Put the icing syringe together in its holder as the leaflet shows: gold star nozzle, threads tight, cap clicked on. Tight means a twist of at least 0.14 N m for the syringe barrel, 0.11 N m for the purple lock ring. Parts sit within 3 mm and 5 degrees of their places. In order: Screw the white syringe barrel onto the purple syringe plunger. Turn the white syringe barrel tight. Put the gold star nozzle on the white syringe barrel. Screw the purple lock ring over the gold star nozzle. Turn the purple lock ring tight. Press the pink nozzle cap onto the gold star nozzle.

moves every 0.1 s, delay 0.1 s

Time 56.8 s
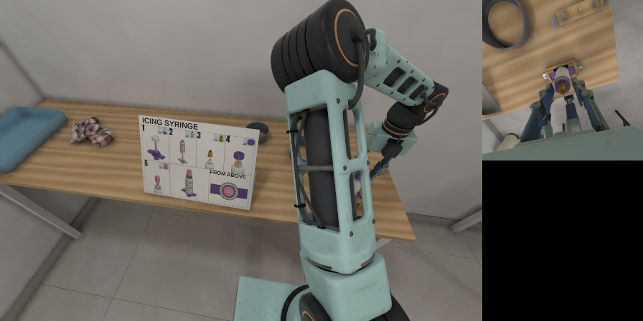C548 R600629354500600500599500489046e526524321

R500499500500442500500
R500499500500442501500
R500500500500442501500e516488487
R500500500500442500500
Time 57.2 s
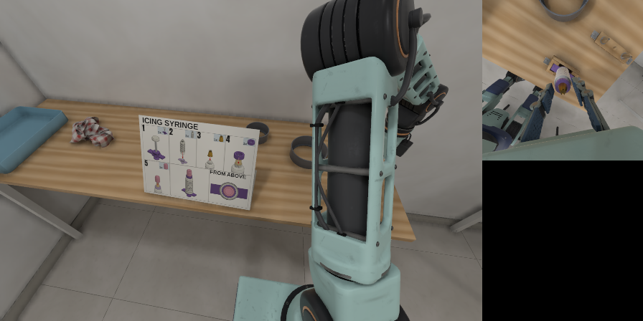C548 R600629354500600500564500577046e535516313

R500500500500442500500
R500500500500442501500
R500500500500442501500
R500500500500442500500e512493490
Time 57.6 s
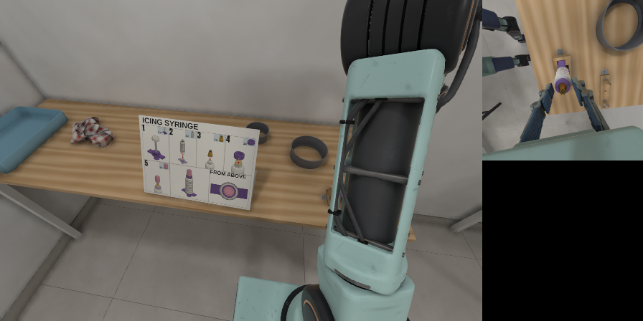C548 R600629354500600499493501600046e540513309

R500499500501442500500
R500500500500442501500
R500500500500442501500
R500500500500441500500
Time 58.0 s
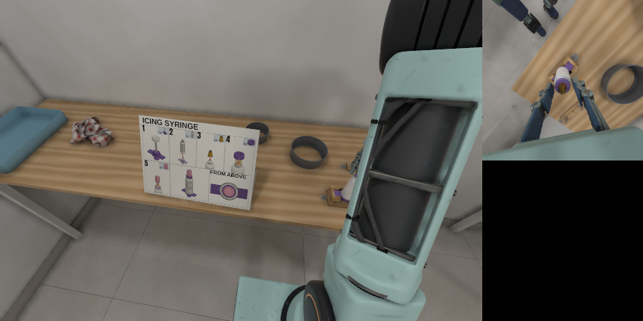C548 R600629354500600500419500559046e546510305

R500500500500442500500
R500500500500442500500e509498493
R500500500500442500500
R499500499500442500500
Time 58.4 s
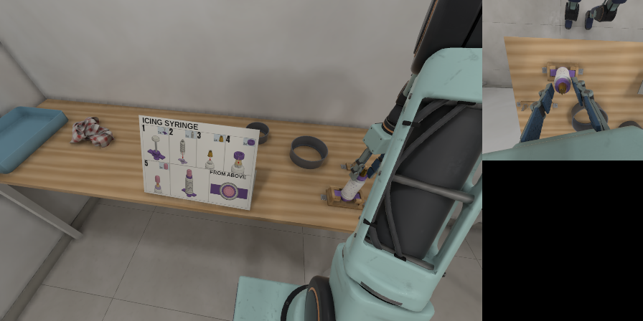C548 R600629354500600500403500475046e551509301

R500499500500442501500
R500500500500442501500
R500500500500442500500
R500500500501442500500
